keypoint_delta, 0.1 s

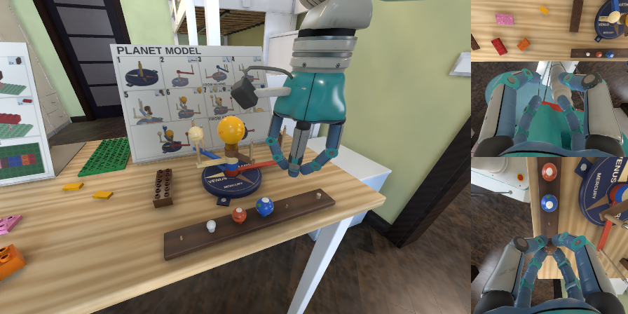R 90 140 213, 0 100 1, 43 -1 90, 13, tips 0 -12 124, 14 0 123, 0 14 124, -13 0 123. L -203 -76 142, 0 100 0, 43 0 90, 37, tips 0 25 123, 25 0 123, 0 -26 123, -25 0 123. Base. Head 0 31. Camera 242, 0 51 86, 100 0 0

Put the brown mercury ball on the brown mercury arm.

R492461509508499509493499488t500509496i490500495m500487493r510500495 L500500500502501504498501496t500500500i501500500m500499500r500500500 B500500500
